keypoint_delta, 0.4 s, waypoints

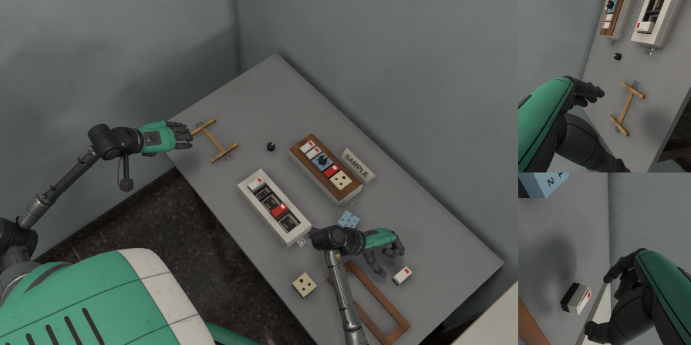R 282 1097 319, 55 66 -51, 67 1 74, 39, tips 15 10 124, 15 84 125, 7 44 74, -10 40 66, -21 39 60. L -288 989 602, -10 91 41, -97 0 -24, 96, tips 15 12 123, 21 -106 124, 4 -106 125, -13 -107 122, -28 -104 102. Base. Camera 1169, -4 88 47, 100 5 0

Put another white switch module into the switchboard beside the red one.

R545512493467500486488500478t500500500i500500500m500500500r500500500l499500499 L500499500 B500500500
